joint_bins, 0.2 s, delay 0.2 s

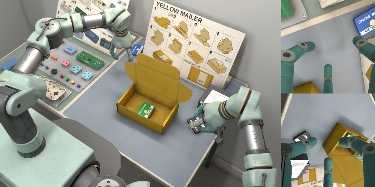R joints 82 61 -66 100 -102 107 93, 470 -264 149, -3 50 -87, -6 87 50, 47, tips 0 -32 147, 27 16 147, -27 16 147. L joints 96 24 -100 60 -116 99 17, 658 205 76, 10 2 -99, 97 20 10, 71, tips 0 59 149, 31 -18 150, -31 -18 150. Torso joints 292. Base. Camera -108 -425 1015, 52 36 -78, 57 -82 0

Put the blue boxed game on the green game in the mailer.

128 128 128 128 128 128 128 84 128 128 128 128 128 128 128 128 128 127 127 128 126 128 127 127 111 128 129 128 126 129 127 131 130 128 128 128 128 128
